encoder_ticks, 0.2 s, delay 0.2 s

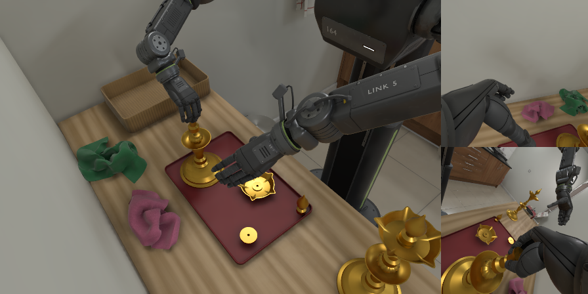R joints 83 49 -94 83 126 -64 -79, 528 -177 1090, 5 8 -100, -16 98 7, 10, tips 13 28 104, 18 51 105, 2 50 106, -10 44 102, -23 46 92. L joints -56 144 38 110 35 -16 141, 572 79 1178, 6 -64 -77, -100 -9 0, 81, tips 13 10 103, 18 -89 104, 3 -89 105, -11 -90 102, -24 -88 86. Torso joints 880. Base. Camera 815 431 1696, -34 -57 -75, -80 59 -8
2993,2606,982,2996,3483,1324,1154,10,13,28,104,18,51,105,2,50,106,-10,44,102,-23,46,92,1415,3686,2480,3298,2446,1866,3648,81,13,10,103,18,-89,104,3,-89,105,-11,-90,102,-24,-88,86,880,0,0,2048

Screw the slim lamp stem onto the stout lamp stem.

2988,2607,982,2993,3483,1320,1145,0,12,46,97,17,39,101,3,40,101,-10,45,102,-23,47,92,1415,3686,2480,3299,2446,1866,3648,81,13,10,103,18,-89,104,3,-89,105,-11,-90,102,-24,-88,86,880,0,0,2048
